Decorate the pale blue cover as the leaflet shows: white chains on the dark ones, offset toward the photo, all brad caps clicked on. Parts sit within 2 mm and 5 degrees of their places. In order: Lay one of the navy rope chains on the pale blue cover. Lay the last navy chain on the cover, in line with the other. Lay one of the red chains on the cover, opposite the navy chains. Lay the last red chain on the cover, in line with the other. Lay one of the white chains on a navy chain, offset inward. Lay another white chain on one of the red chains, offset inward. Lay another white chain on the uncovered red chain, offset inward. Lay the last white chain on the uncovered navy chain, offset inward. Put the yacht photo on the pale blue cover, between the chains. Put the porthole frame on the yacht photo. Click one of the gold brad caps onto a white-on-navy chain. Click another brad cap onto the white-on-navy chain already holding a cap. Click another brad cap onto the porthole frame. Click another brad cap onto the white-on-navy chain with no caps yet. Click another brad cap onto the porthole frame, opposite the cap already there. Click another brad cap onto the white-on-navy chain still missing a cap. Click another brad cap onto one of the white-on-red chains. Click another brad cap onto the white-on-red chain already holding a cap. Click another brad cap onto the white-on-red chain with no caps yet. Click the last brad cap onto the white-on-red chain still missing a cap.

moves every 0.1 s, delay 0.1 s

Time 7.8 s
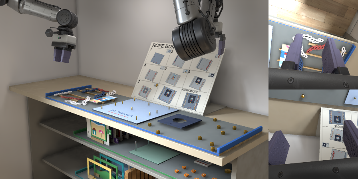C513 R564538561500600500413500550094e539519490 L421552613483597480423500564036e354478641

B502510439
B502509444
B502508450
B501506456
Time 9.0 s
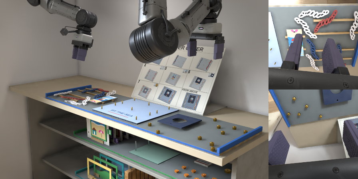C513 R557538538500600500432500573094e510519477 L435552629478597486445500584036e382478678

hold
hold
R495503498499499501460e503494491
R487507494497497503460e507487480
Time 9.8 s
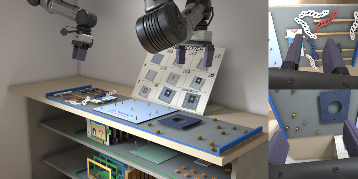C513 R544545532492599490426500567094e514511465 L435552629478597486445500584036e382478678

R466519483492493507500e499488488
R479511491495496505460
R491504496498498502460
R497502499499500501468
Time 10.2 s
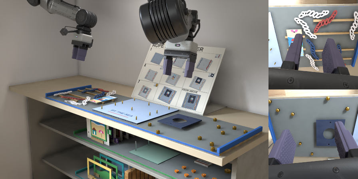C513 R532552526485597479420500560059e515504458 L435552630478597486445500584036e382478678

hold
hold
hold
L500504505500501499500
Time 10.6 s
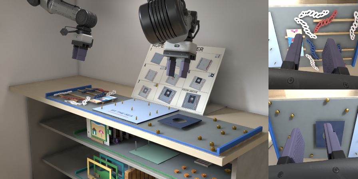C513 R532552526484597479420500560036e514504458 L435552629478597486445500584036e382478678

L500510513501501498500
L499521528503503496500
L499531540504504495500
L498536548504505494500
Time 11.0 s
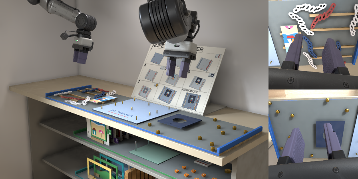C513 R532552526484597479420500560036e514504458 L435558637482598489448500585036e381477679

L498538550504505493500
L498538550504506492500
L499538550504506492500
L499537550504505492500
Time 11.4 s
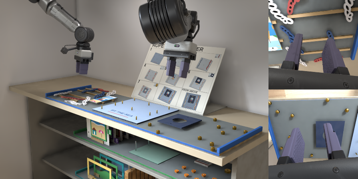C513 R532552526484597479420500560036e514504458 L435574657491599495455500589036e381474680

L500535546504505493500
L499526534503504495500
L500515520501502497500
L499506508
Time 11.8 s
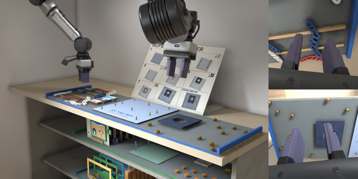C513 R532552526484597479420500560036e514504458 L435587674499600500460500592036e383477680

hold
L500500500
hold
hold
L503503501
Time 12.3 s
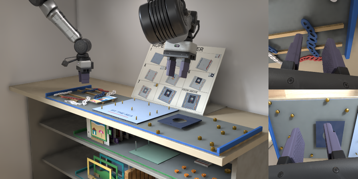C513 R532552526484597479420500560036e514504458 L434588675500600499460500592036e384478680

L507508503
L514515507501500499500
L517520509
L514522507
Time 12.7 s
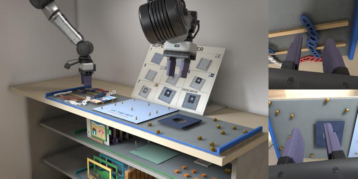C513 R532552526484597479420500560036e514504458 L438592677500600500460500592036e386481679

L507519504
L501513501
L500508500500501500500
L500504500
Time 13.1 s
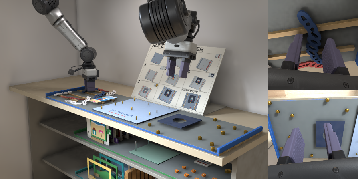C513 R532552526484597479420500560036e514504458 L441599678500600500460500592036e391488678

hold
hold
L500500500500500500464
hold
hold
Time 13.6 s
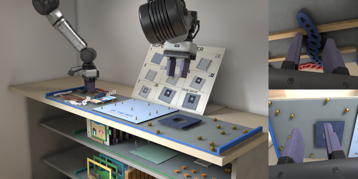C513 R532552526484597479420500560036e514504458 L441600679500600500461500592036e391488678

hold
hold
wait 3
L500494500
L501489499
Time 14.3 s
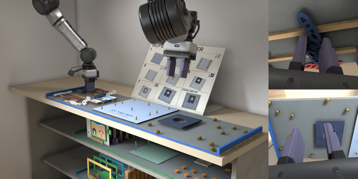C513 R532552526484597479420500560036e514504458 L441600679500600500461500592023e391488678

L507485493e499492505
L516485483
L528490471
L536497461
